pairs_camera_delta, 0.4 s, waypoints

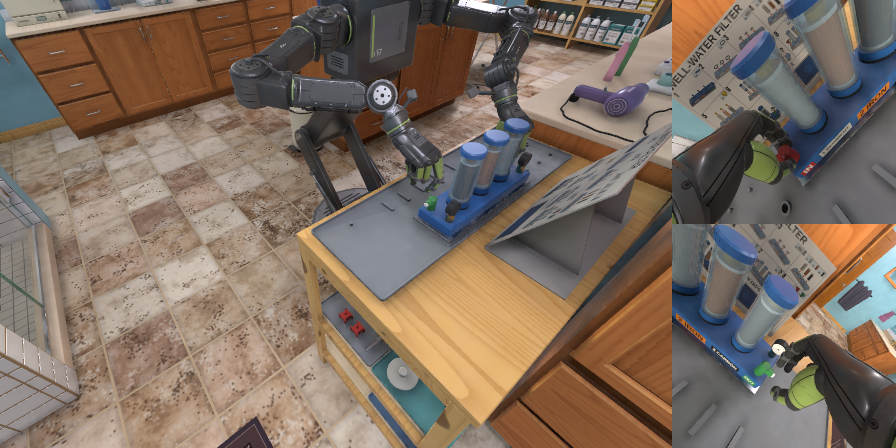R 209 -100 765, 11 76 64, 75 36 -56, 29, tips 15 25 125, 24 69 125, 6 69 125, -10 41 62, -21 39 57. L 498 -208 927, 8 76 64, -38 -57 73, 14, tips 15 -30 124, 23 -61 125, 6 -59 125, -10 -43 56, -22 -42 51. Base. Camera 1379, -3 -71 -70

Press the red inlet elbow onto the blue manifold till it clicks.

R: position x=-89 y=-43 z=-24 rotation rx=+2.4 ry=+4.0 rz=+5.4 grip=-1 thumb thumb_x=+0 thumb_y=+0 thumb_z=+0 index index_x=+0 index_y=-1 index_z=+0 middle middle_x=+0 middle_y=+0 middle_z=+0 ring ring_x=+0 ring_y=-1 ring_z=+3 little little_x=+0 little_y=+0 little_z=+1 | L: position x=+0 y=-1 z=-1 rotation rx=-0.7 ry=+0.1 rz=-0.3 grip=-14 thumb thumb_x=+0 thumb_y=-12 thumb_z=-4 index index_x=-1 index_y=+5 index_z=-1 middle middle_x=+0 middle_y=+7 middle_z=-3 ring ring_x=+0 ring_y=+1 ring_z=+0 little little_x=+1 little_y=+1 little_z=+0 | base forward=+0 left=+0 turn_left=+0.0
